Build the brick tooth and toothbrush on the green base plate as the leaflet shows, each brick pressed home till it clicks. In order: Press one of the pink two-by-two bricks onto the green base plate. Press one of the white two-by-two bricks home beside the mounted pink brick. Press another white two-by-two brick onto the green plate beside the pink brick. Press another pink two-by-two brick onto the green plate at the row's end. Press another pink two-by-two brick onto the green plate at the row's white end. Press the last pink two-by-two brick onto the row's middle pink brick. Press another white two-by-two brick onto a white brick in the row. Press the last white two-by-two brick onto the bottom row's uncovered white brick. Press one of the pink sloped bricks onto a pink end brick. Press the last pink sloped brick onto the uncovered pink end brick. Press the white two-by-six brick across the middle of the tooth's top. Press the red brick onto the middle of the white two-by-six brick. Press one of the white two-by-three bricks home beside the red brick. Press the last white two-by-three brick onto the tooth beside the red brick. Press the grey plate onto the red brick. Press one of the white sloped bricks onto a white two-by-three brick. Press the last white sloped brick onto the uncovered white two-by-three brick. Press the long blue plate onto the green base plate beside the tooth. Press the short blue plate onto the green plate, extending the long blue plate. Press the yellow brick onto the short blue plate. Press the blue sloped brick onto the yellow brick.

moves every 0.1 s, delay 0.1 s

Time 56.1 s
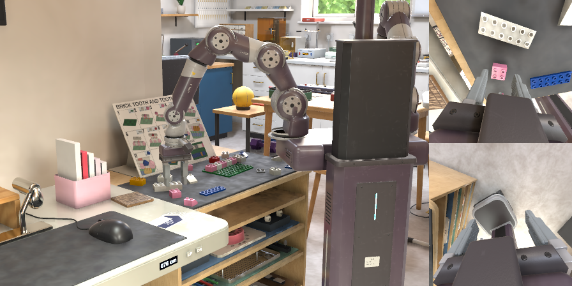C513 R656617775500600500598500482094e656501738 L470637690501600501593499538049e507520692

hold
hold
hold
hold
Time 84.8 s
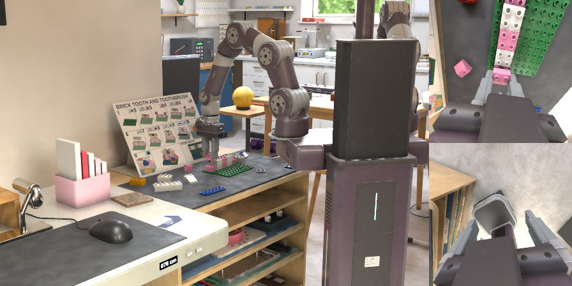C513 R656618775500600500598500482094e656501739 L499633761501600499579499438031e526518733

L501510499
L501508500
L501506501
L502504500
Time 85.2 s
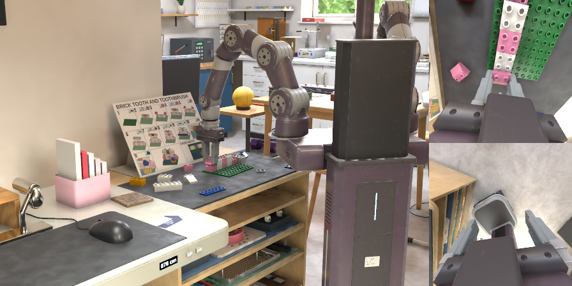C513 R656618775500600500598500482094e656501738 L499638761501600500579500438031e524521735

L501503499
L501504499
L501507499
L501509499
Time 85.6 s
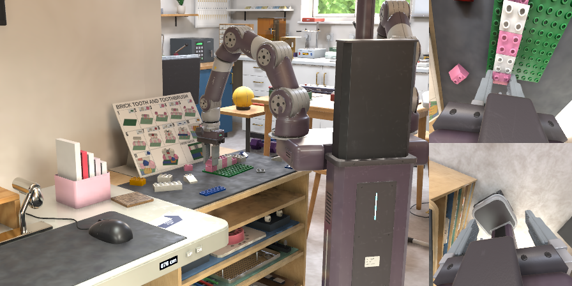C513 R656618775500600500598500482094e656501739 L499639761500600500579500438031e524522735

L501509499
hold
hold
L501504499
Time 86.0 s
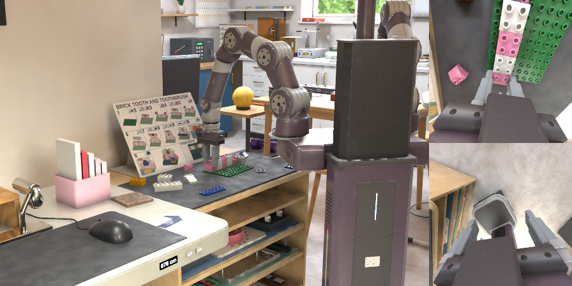C513 R657618775500600500598500482094e656501739 L499639761500600500579500438031e523522736

L501500499
hold
hold
hold
L501499499500500500512
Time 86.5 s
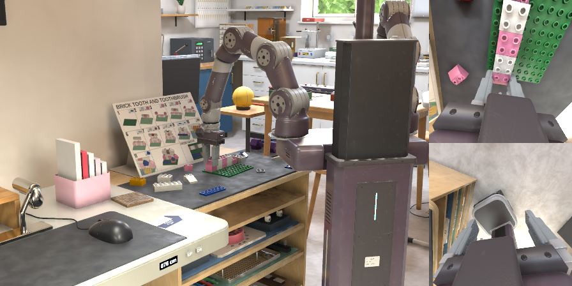C513 R656618775500600500598500482094e656501738 L499639761500600500579500438031e524522735

hold
L500499500
hold
L500495499
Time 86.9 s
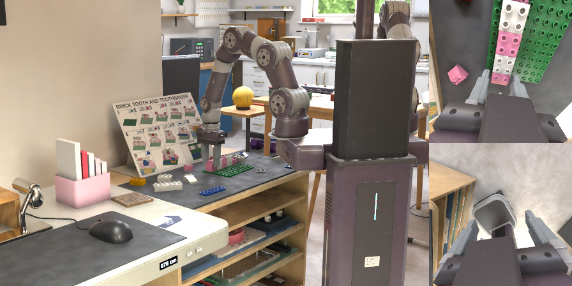C513 R656618775500600500598500482094e656501738 L499640761500600500579500438043e524522735

L500489499
L498481500500496500500
L493475502500491500500
L483477507500481500505
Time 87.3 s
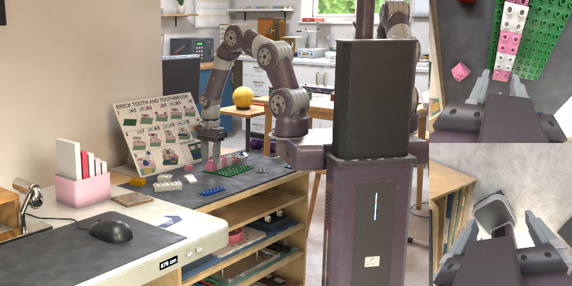C513 R656618775500600500598500482094e656501738 L499635761500600500580500440043e525519734

L472488512500469500500
L464502514500461500500
L462515515500459500500
L468519512501465500500
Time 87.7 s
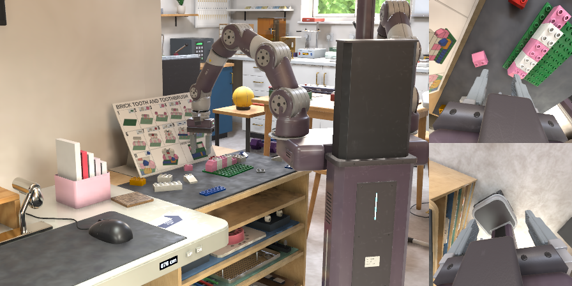C513 R656618775500600500598500482094e656501738 L488630766500600500598500478048e521520734

L479515508501475501500
L489509504500486501500
L496503502
L499500500501499501500
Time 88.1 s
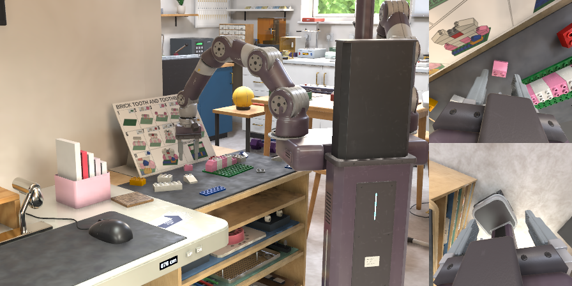C513 R656618775500600500598500482094e656501738 L478637770501600499599499517048e514530738

hold
L501499499
L501502500
L501507502500501500500
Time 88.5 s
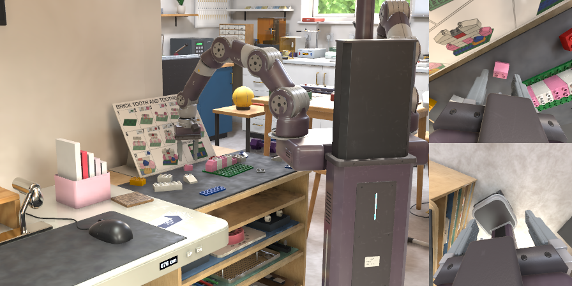C513 R656618775500600500598500482094e656501738 L477637770500600500598500518048e514530738

L501513502
L501518501
L501517499
L500509499
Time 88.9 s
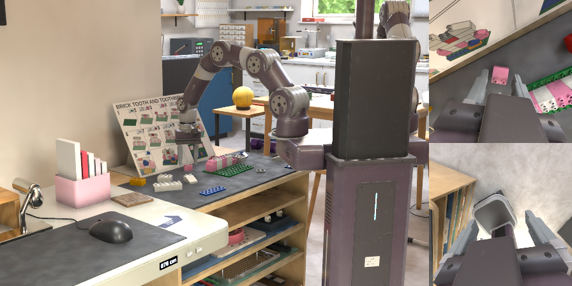C513 R656618775500600500598500482094e656501738 L478643771500600500598500517048e512534740

L500503499500500501472
hold
hold
hold
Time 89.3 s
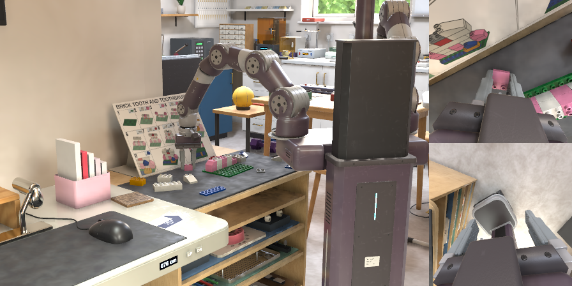C513 R656618775500600500598500482094e656501738 L477646771500600500598500517031e512536740

L502495500500501500490
L504488501500502500490
L514477505500508500500
L530465510500516500500
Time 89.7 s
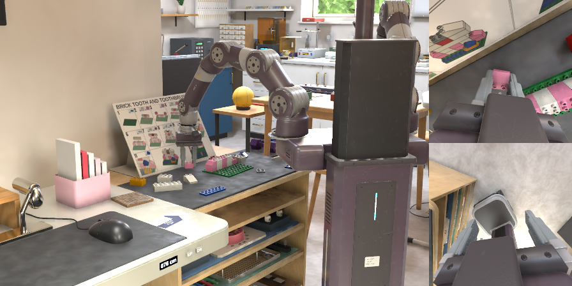C513 R656618775500600500598500482094e656501738 L479643771500600500599500514031e513534740

L546463517500525499500
L560468522500533499500
L565482524499536499500
L564496524499536499500
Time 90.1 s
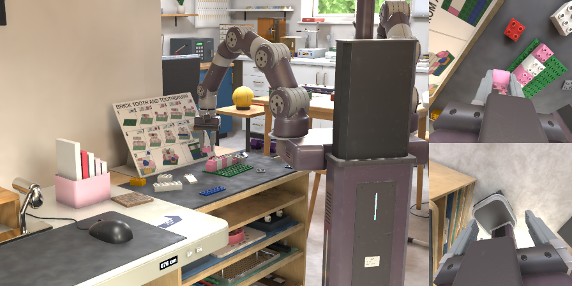C513 R656618775500600500598500482094e656501738 L499629779499600500597501474031e526522741

L554506520500530498500
L537510513501521498500
L521509506501512499500
L509504502
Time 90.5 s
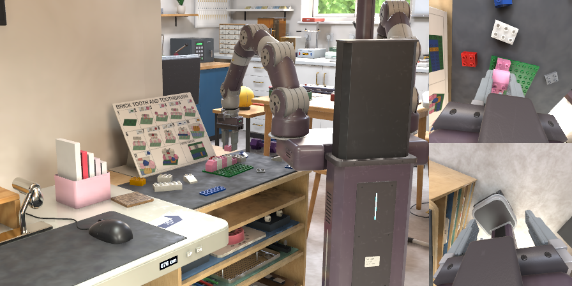C513 R656618775500600500598500482094e656501738 L519631786500600500580500440031e538520746

hold
hold
hold
L499503499499500500500
L499507499
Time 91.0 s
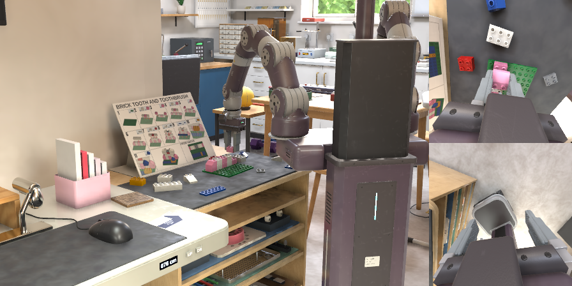C513 R656618775500600500598500482094e656501738 L520632787500600500579500438031e539521747

L499509499
L500509499
L500508499
L500507498
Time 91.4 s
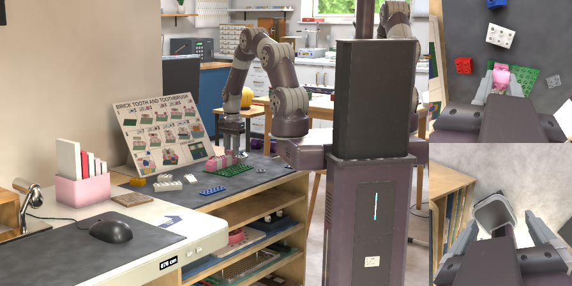C513 R656618775500600500598500482094e656501738 L520636787500600499579499438031e537524749

L499504498
L500503499
L500504499
L501506499
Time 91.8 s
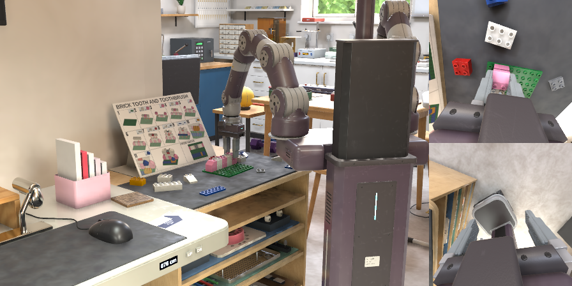C513 R656618775500600500598500482094e656501738 L519638786500600499579499438031e537525749

L501508499
L500509499
L500508499
L500507499
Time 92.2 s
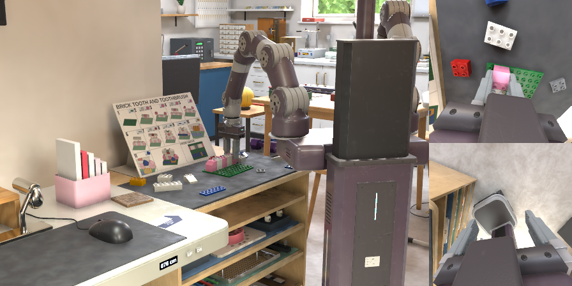C513 R657618775500600500598500482094e656501739 L519639787500600500579500438031e537526750

L500504499
L500500499
L501499499
hold
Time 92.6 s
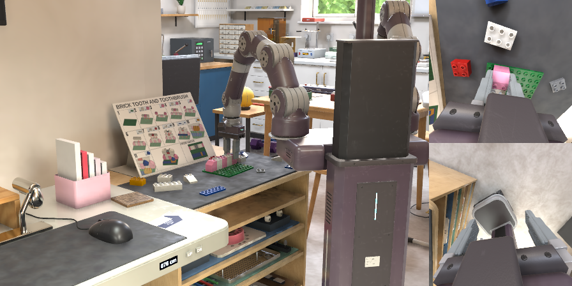C513 R656618775500600500598500482094e656501738 L519639787500600500579500438031e537526750

hold
L500499499500500500512
hold
hold
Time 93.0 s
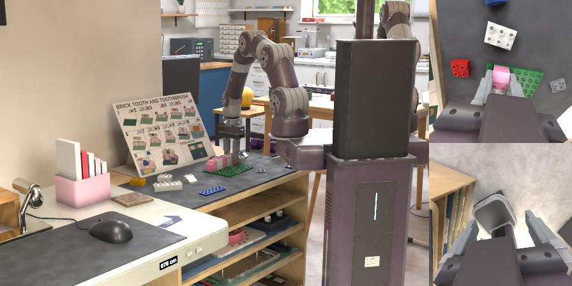C513 R656618775500600500598500482094e656501738 L519639786500600500579500438043e537526750

hold
L501498499
L501492499
L499485498
L495480492500502500500
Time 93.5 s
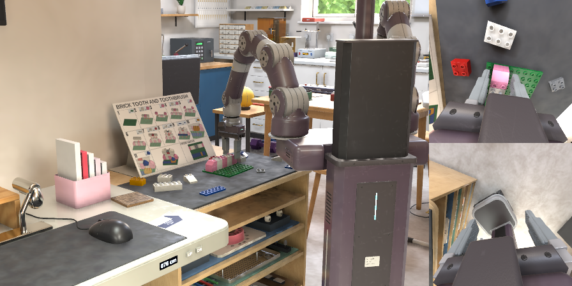C513 R656618775500600500598500482094e656501738 L519637786500600500579500438043e537523748

L489479483500504500500
L478486469500507500500
L468495456499510500500
L463499447499512500500
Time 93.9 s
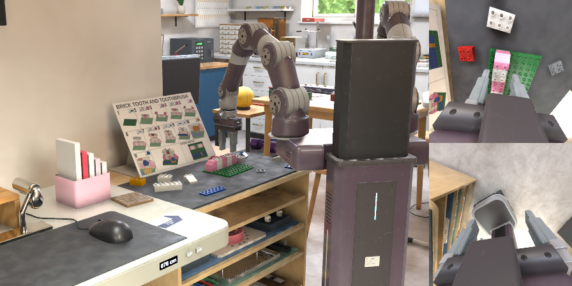C513 R656618775500600500598500482094e656501738 L514631779500600500575500434043e535518742

L461499444499513500505
L460499442499513501500
L460500442499513501500
L459500443499513501500
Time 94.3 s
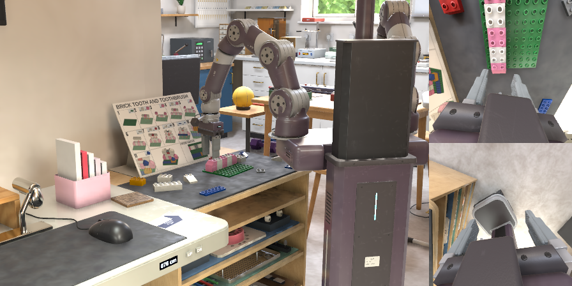C513 R656618775500600500598500482094e656501738 L497630756501600500561500421048e526515729

L459501443499513501500
L460504442499513501500
L460507442499512501500
L461511445499512501500
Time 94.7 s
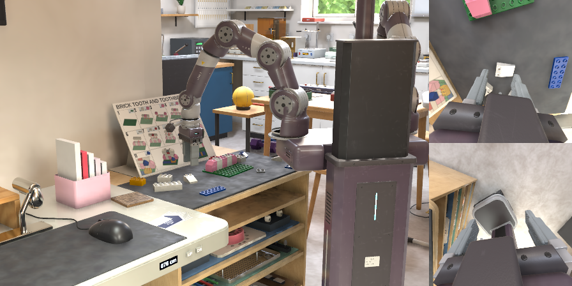C513 R656618775500600500598500482094e656501739 L480631732501600501545500411048e515517716

L465513449499511501500
L474510462499509501500
L483506476499506502500
L492502488
